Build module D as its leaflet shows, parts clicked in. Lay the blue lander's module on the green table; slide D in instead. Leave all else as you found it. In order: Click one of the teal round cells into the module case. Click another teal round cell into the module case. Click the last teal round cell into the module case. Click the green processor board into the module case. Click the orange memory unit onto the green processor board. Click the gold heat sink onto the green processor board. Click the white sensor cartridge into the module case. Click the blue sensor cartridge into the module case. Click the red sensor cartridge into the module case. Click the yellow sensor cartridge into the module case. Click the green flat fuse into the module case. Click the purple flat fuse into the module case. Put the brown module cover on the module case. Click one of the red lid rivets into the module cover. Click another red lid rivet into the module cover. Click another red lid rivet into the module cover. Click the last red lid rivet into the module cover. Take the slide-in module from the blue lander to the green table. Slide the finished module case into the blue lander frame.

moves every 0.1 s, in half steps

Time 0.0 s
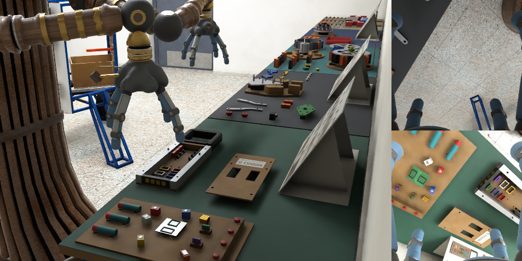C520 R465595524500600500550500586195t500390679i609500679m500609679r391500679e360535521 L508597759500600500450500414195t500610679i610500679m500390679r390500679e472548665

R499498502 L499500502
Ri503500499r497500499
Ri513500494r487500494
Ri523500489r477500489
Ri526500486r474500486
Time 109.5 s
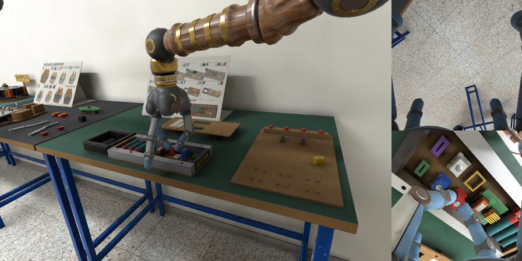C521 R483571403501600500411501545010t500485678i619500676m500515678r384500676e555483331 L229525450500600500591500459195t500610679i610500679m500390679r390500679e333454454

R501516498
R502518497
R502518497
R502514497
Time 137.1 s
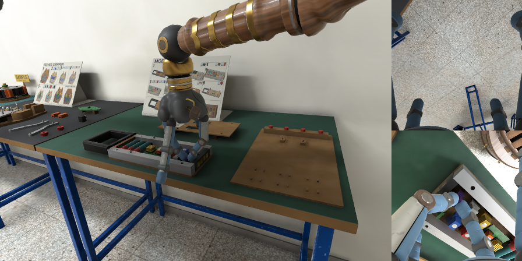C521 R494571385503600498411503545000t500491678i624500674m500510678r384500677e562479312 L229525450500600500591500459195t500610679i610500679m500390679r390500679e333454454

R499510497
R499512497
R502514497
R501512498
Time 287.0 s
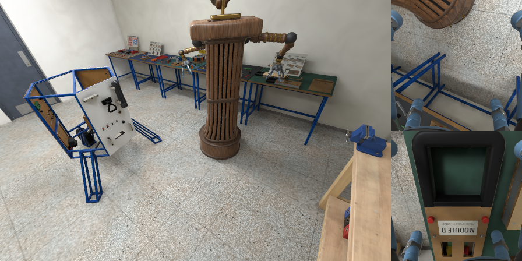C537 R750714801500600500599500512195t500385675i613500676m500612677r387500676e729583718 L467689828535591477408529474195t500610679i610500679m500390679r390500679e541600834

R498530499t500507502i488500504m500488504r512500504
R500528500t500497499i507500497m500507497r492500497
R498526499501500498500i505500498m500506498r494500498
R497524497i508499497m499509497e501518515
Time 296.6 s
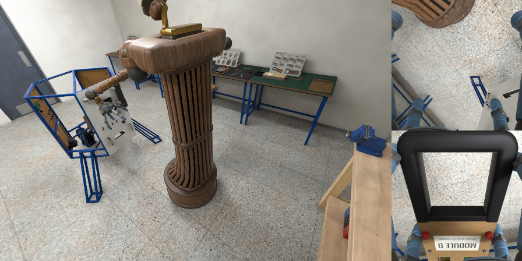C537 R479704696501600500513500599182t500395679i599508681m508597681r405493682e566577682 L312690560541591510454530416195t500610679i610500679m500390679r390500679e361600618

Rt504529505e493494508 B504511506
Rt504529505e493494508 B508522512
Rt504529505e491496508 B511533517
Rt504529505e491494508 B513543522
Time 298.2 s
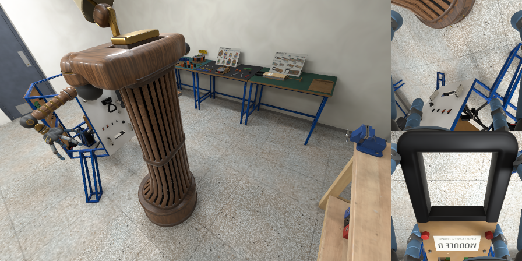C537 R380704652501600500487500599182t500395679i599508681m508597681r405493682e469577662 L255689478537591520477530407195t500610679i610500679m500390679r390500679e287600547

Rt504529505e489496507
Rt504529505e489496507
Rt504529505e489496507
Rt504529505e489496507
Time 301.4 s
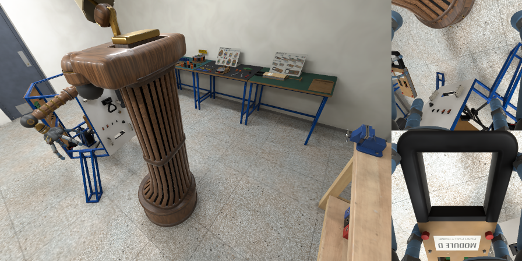C537 R357761614502600502401502516182t500395679i599508681m508597681r405493682e422627666 L255689478537591519477529407195t500610679i610500679m500390679r390500679e287600547

R478542465505466504500t504529505e489552475
R472546463507468504500t504529505e477550473
R464558456507474504500t504529505e459554470
R456568449505476504500t504529505e444558465
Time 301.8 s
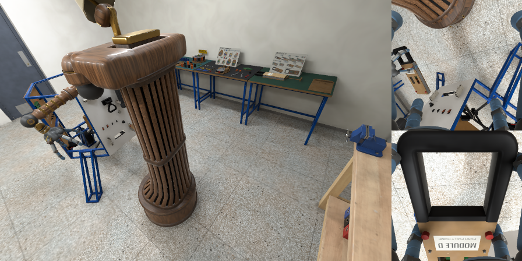C537 R349775606501600502400502492182t500395679i599508681m508597681r405493682e413640659 L255689478537591519477529407195t500610679i610500679m500390679r390500679e287600547

R451572450505476504500t504529505e439556461
R450570454504476506500t504529505e438550458
R447564457504476506500t504529505e440542457
R447552470506480506500t504529505e446532461
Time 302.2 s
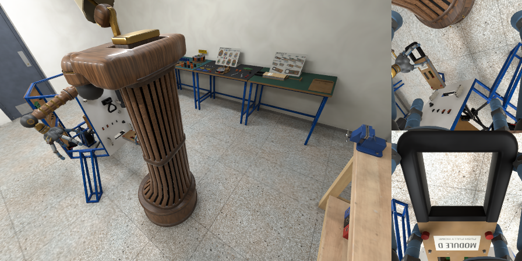C537 R338791596502600502404502473182t500395679i599508681m508597681r405493682e396651649 L255689478537591519477529407195t500610679i610500679m500390679r390500679e287600547

R444530492506488508500t504529505e459516476
R445510513t504529505e474502489
R454498518t504529505e484496497
R468494515t504529505e494496500
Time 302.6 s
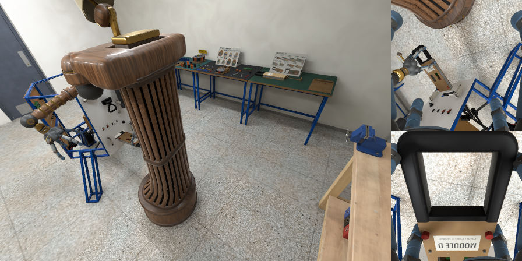C537 R327795598501600502405502470182t500395679i599508681m508597681r405493682e386654645 L255689478537591519477529407195t500610679i610500679m500390679r390500679e287600547

Rt504529505e505496504
R497494501t504529505
Rt504529505
R500494500503500509500t504529505
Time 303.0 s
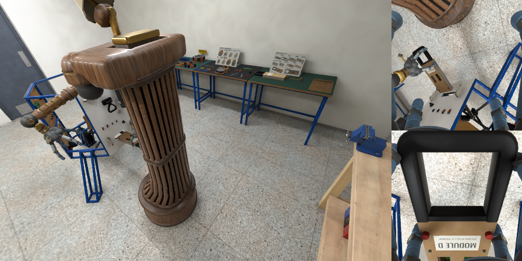C537 R326795599501600503404502470182t500395679i599508681m508597681r405493682e385654645 L255689478537591519477529407195t500610679i610500679m500390679r390500679e287600547

R501494498503500511500t504529505
Rt504529505
R501494498501500509500t504529505
Rt504529505
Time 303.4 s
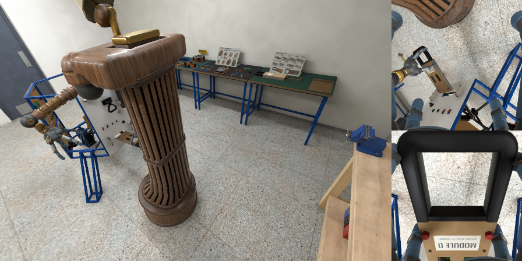C537 R325795599498600502404498470182t500395679i599508681m508597681r405493682e387654645 L255689478537591519477529407195t500610679i610500679m500390679r390500679e287600547

R500494500t504529505
R496494501t504529505
R488494504504500508500t504529505
R482496509t504529505
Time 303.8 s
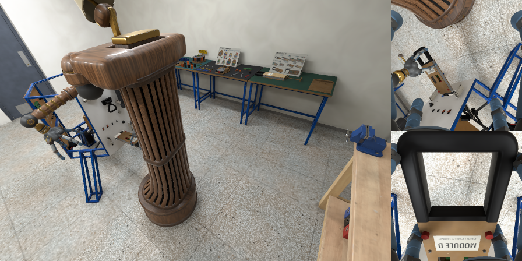C537 R324795600497600502405498470182t500395679i599508681m508597681r405493682e387654645 L255689478537591519477529407195t500610679i610500679m500390679r390500679e287600547

R480496510t504529505
R477494511t504529505
R477494511t504529505
R480496510t504529505
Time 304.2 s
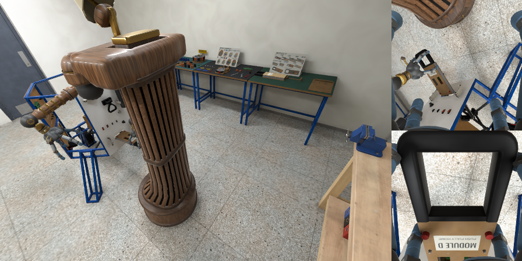C537 R319795602497600502404498470182t500395679i599508681m508597681r405493682e384653645 L255689478537591519477529407195t500610679i610500679m500390679r390500679e287600547

R482500509t504529505e476498496
R485502508t504529505e478500495
R485504508t504529505e492508491
R485502508t504529505e493512489
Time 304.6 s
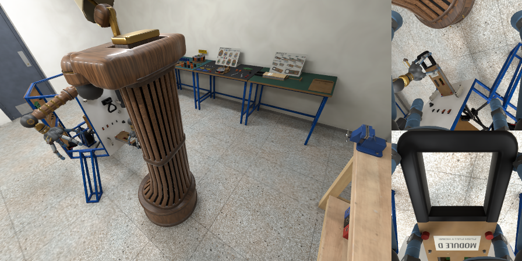C537 R315797604497600502405497470182t500395679i599508681m508597681r405493682e379653643 L255689478537591519477529407195t500610679i610500679m500390679r390500679e287600547

R482498509t504529505e488508492
R480494510t504529505e484504492
R477492513t504529505e483504494
R480492510501500503500t504529505e485504495
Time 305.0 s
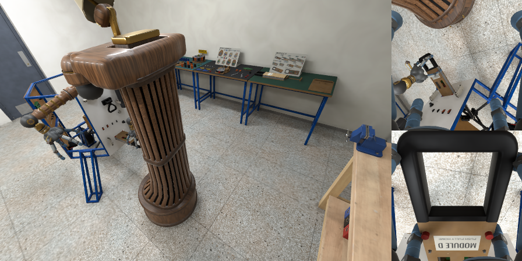C537 R310797607497600502405497470182t500395679i599508681m508597681r405493681e376652642 L255689478537591519477529407195t500610679i610500679m500390679r390500679e287600547

R491494503t504529505e491506495
R499494502t504529505e497506497
Rt504529505e499504497
Rt504529505
Rt504529505
Rt504529505
R500496500t504529505
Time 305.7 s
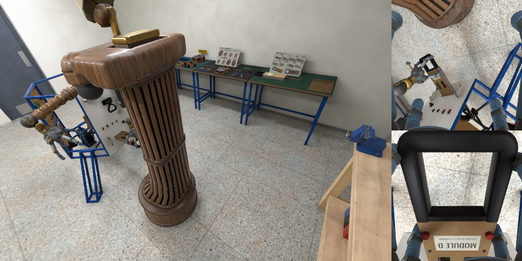C537 R309797607496600502405497470182t500395679i599508681m508597681r405493682e376652642 L255689478537591519477529407195t500610679i610500679m500390679r390500679e287600547

Rt504529505
R500496500502502501500t504529505
Rt504529505
Rt504529505
Rt504529505
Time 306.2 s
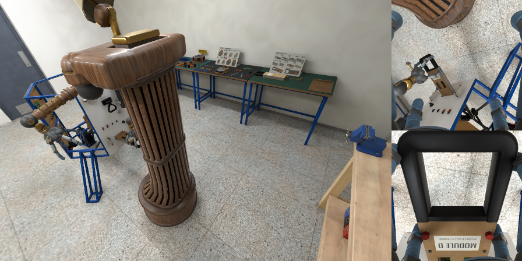C537 R309797607496600502405497470182t500395679i599508681m508597681r405493682e376652642 L255689478537591519477529407195t500610679i610500679m500390679r390500679e287600547

R488494504t504529505
R473492512t504529505
R457492522t504529505
R444492528t504529505
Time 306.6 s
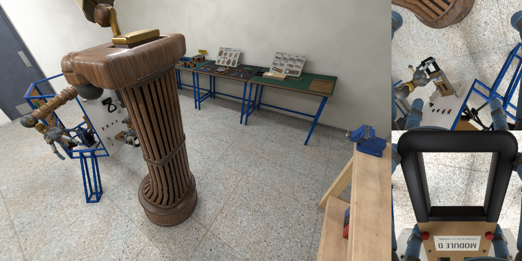C537 R302797611497600502404497471182t500395679i599508681m508597681r405493682e372652641 L255689478537591519477529407195t500610679i610500679m500390679r390500679e287600547

R439490532502500501500t504529505
R437490532t504529505
R439492530502500501500t504529505
R442492529t504529505
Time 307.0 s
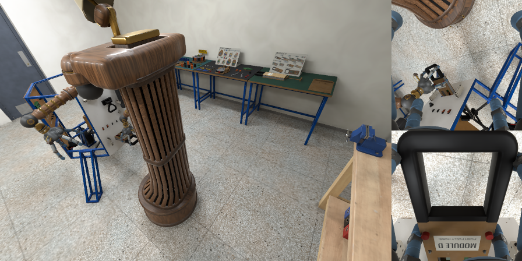C537 R288796618498600501404498471182t500395679i599508681m508597681r405493682e363652636 L255689478537591519477529407195t500610679i610500679m500390679r390500679e287600547

R447494527t504529505e447500468
R449494525502500501500t504529505e449502464
R452494524t504529505e452506459
R454496525t504529505e451508452
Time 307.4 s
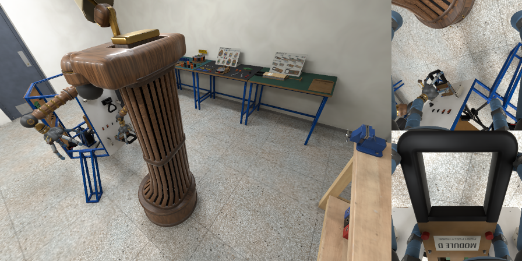C537 R278795624498600501404499471182t500395679i599508681m508597681r405493681e354651629 L255689478537591519477529407195t500610679i610500679m500390679r390500679e287600547

R460498520t504529505e453508451
R467498517t504529505e457508452
R482498511t504529505e468508464
R494496504t504529505e482508479
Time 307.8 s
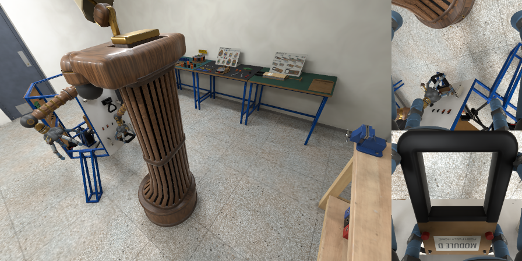C537 R270795627498600501404498470183t500395679i599508681m508597681r405493682e347652621 L255689478537591520477529407195t500610679i610500679m500390679r390500679e287599547

Rt504529505e489506488
Rt504529505e488506485
Rt504529505e489506488
Rt504529505e489506488
R503500499499500497500t503525505i466479503m479464502r535520501e489506488
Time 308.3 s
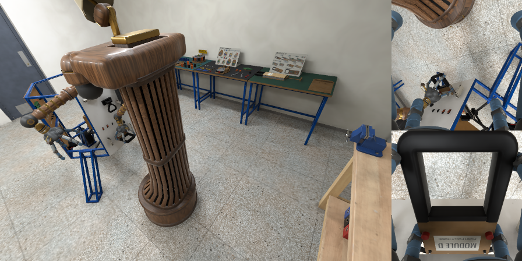C537 R270795628498600501405498470183t500395679i599508681m508597681r405493682e347652621 L255689478537591520477529407195t500610679i610500679m500390679r390500679e287599547

R503498499t502510503i486493503m492485503r514506502e489506488
Rt500499500i501500500m500501500r500500501
R503498499t500499500m500501500r499501500
R503496499t500499500i501499501m499502501r498502501
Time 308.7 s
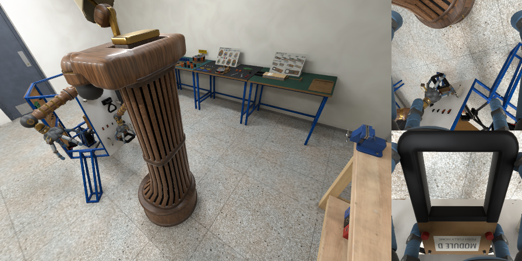C537 R270796628498600501405499470187t500392679i601510680m510599680r403491681e346652621 L255689478537591520477529407195t500610679i610500679m500390679r390500679e287600547

R504494499t500499500i501498501m499502501r498502501
Rt500496500i504498500m498504501r495502501
R503494499t500492497i513495495m495513496r485505495
R503492499t500487493i520494490m494520491r480506491
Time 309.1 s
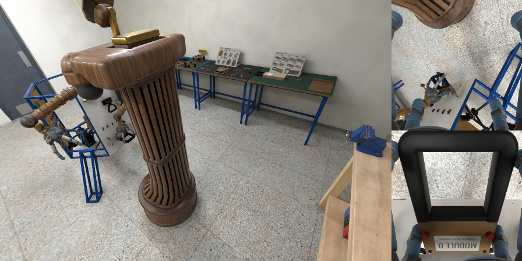C537 R270795628499600500405499470195t500388678i607508680m508605681r396494681e346652622 L255689478537591520477529407195t500610679i610500679m500390679r390500679e287600547

Rt500492495i517492491m493516492r485505493
Rt500497498i507495497m495507496r492503496
Ri499497500r498502498
Rr499501499
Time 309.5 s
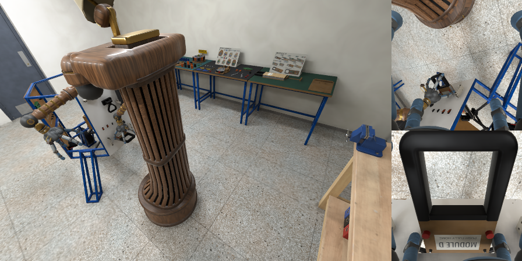C537 R270795628499600500405499470195t500380673i621500673m500619673r382499674e347651622 L255689478537591520477529407195t500610679i610500679m500390679r390500679e287600547

Rt500501500
hold
R503496497
hold
hold
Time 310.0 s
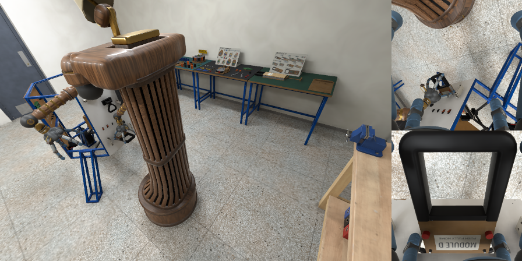C537 R270795628499600500405499470195t500381673i619500673m500619674r381500674e347651623 L255689478537591520477529407195t500610679i610500679m500390679r390500679e287600547

R518494491
R536494480
R559496469
R576498460e549496548
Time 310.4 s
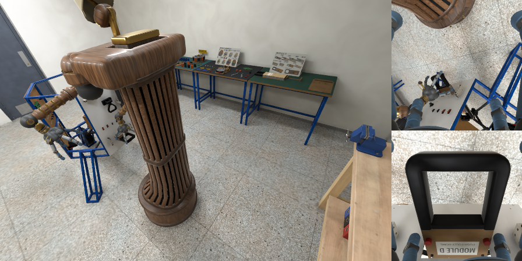C537 R278794624499600501405499470195t500381673i619500673m500619674r381500674e354651630 L255689478537591520477529407195t500610679i610500679m500390679r390500679e287600547

R585498454e551496544
R590498452499500497500e553500537
R592500450e553504530
R592500452e553504526
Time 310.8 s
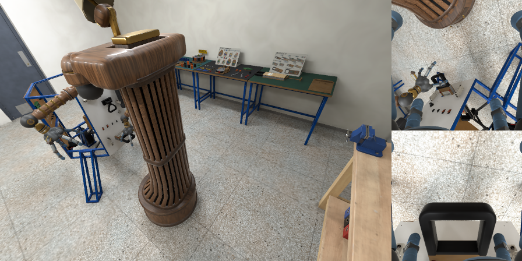C537 R297794614499600501405499470195t500381673i619500673m500619674r381500674e367650640 L255689478537591520477529407195t500610679i610500679m500390679r390500679e287600547

R592498452e552506521
R585498448499500497500e546508513
R551500441
R511502434499500497500
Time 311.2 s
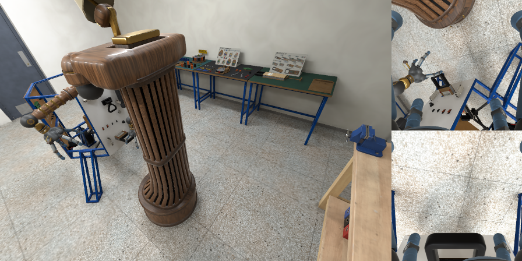C537 R313794604499600500404499470195t500381673i619500673m500619674r381500674e378652644 L255689478537591520477529407195t500610679i610500679m500390679r390500679e287600547

R483504429
R468504432
R461502460
R460500489e461502477
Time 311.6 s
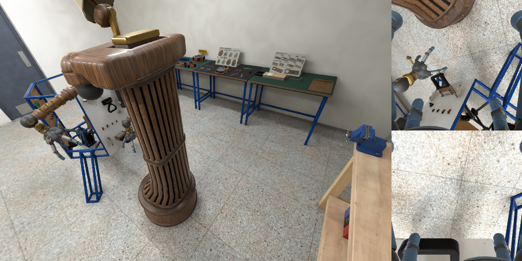C537 R308795589500600500404500470195t500381673i619500673m500619674r381500674e371657636 L255689478537591519477529407195t500610679i610500679m500390679r390500679e287600547

R461498510
R460496518
R459498522r498502499
R458498524r497503499
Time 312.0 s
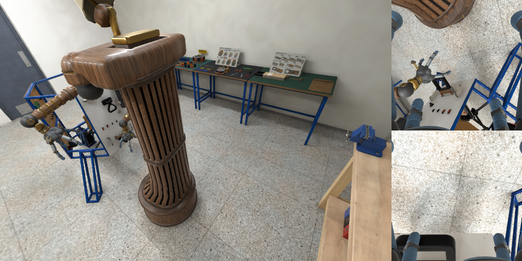C537 R299795593500600500404500471195t500381673i619500673m500619674r383498674e365656633 L255689478537591519477529407195t500610679i610500679m500390679r390500679e287600547

R459498522
R461498521r496504498
R472498516r496503498e475494487
R481498513
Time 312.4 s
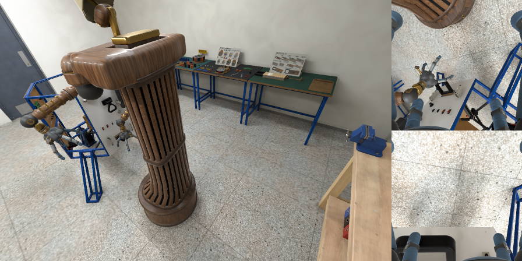C537 R291795597501600500404500471195t500381673i619500673m500619674r383499674e360655631 L255689478537591519477529407195t500610679i610500679m500390679r390500679e287600547

R482498509r495503497
R485498508
R485498508
R485498508
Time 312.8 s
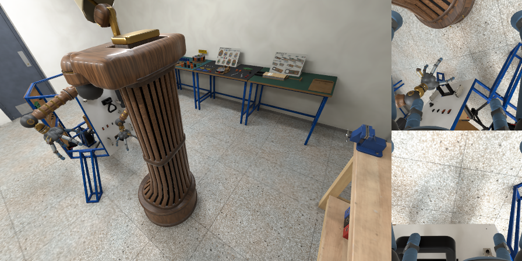C537 R287795599500600500404500471195t500381673i619500673m500619674r382499674e358654629 L255689478537591520477529407195t500610679i610500679m500390679r390500679e287600547

Rr495503498
R497498503r493505497
Rr492506497
Rr491507496
R497498503
R494498504r490508495
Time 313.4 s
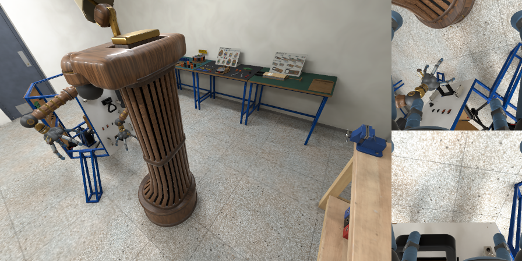C537 R286795599500600500404500472195t500381673i619500673m500619674r384497675e357654629 L255689478537591520477529407195t500610679i610500679m500390679r390500679e287600547

R492498506r489508495
Rr488509494
hold
Rr486510493
Rr485511492
R498498506r484512491
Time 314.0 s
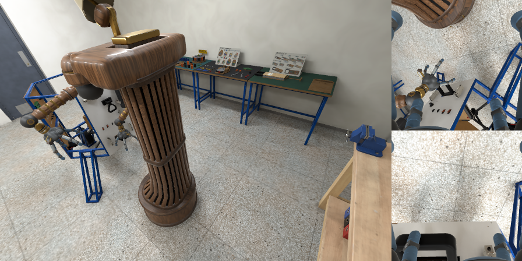C537 R285795599500600501404500473195t500381673i619500673m500619674r385497676e357655628 L255689478537591520477529407195t500610679i610500679m500390679r390500679e287600547

R508494501r483512491
R521488494r483512490
R540480486r483509490e522490530
R561474476r487505492e532488538
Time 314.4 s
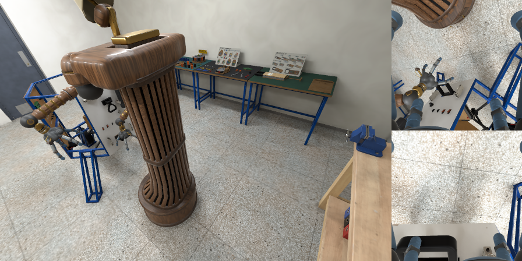C537 R290793598500600500404500472195t500381673i619500673m500619674r373508669e361654633 L255689478537591520477529407195t500610679i610500679m500390679r390500679e287600547

R576472468r499498500e542492537
R580470468r510492506e546494534
R578472467r512492507e541494528
R569476470
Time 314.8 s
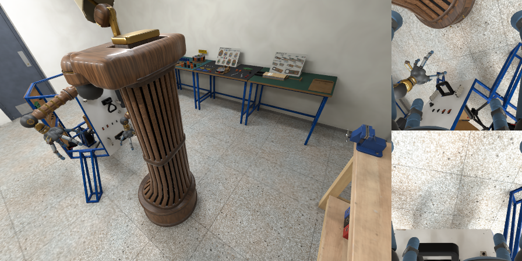C537 R304788592499600500404499471195t500381673i619500673m500619674r374504670e372652641 L255689478537591520477529407195t500610679i610500679m500390679r390500679e287600547

R552482477
R535488484r502499501
R518494491
hold
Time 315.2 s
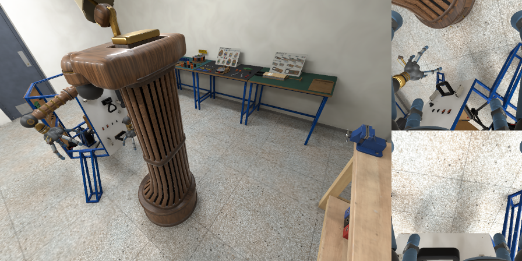C537 R315784588499600500404499470195t500381673i619500673m500619674r380500673e377651644 L255689478537591520477529407195t500610679i610500679m500390679r390500679e287600547

hold
hold
hold
R500500500
hold
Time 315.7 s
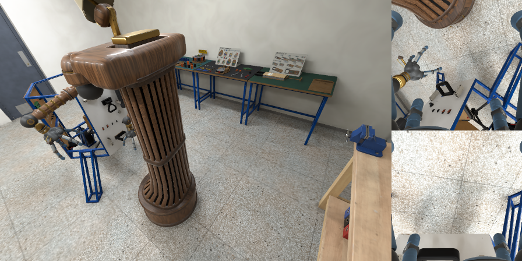C537 R315784588500600500404500470195t500381673i619500673m500619674r380500673e376651644 L255689478537591519477529407195t500610679i610500679m500390679r390500679e287600547

hold
hold
hold
hold
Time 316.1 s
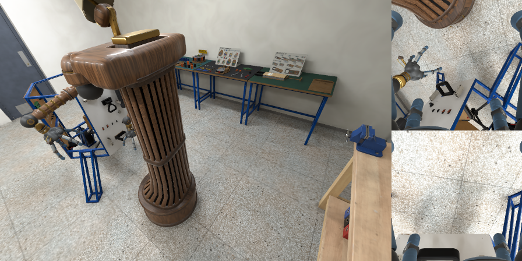C537 R315784588500600500404500470195t500381673i619500673m500619674r380500673e376651644 L255689478537591519477529407195t500610679i610500679m500390679r390500679e287600547

hold
hold
hold
hold
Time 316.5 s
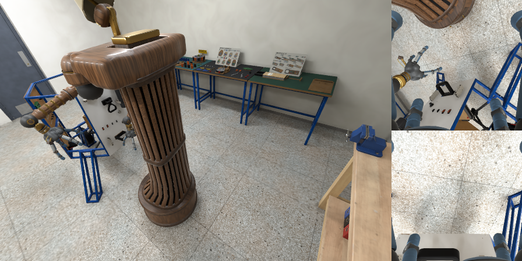C537 R315784588500600500404500470195t500381673i619500673m500619674r380500673e376651644 L255689478537591520477529407195t500610679i610500679m500390679r390500679e287600547

done
